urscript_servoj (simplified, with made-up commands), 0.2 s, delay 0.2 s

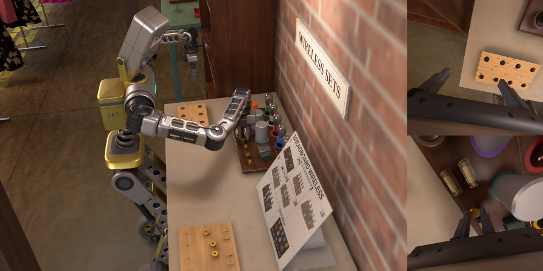R joints 71 14 -74 80 -112 102 165, 478 -49 62, -1 -8 -100, 98 -22 1, 22. L joints 107 93 -90 128 -80 103 -143, 290 370 192, 0 0 -100, 0 -100 0, 110. Torso joints 375. Base. Camera 241 -1636 1216, 3 82 -58, 99 -9 -7
right: servoj([1.2421, 0.2460, -1.2892, 1.3989, -1.9542, 1.7804, 2.8723])
right: rq_move(203)
left: servoj([1.8687, 1.6242, -1.5776, 2.2424, -1.3987, 1.8062, -2.5019])
left: rq_move(0)
set_torso([0.375])
set_base([0.000, 0.000, 0.0000])

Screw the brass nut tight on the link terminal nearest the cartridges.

right: servoj([1.2431, 0.2441, -1.2955, 1.3992, -1.9623, 1.7841, 2.8791])
right: rq_move(180)
left: servoj([1.8686, 1.6233, -1.5775, 2.2422, -1.3986, 1.8064, -2.5012])
set_base([0.000, 0.000, 0.0002])
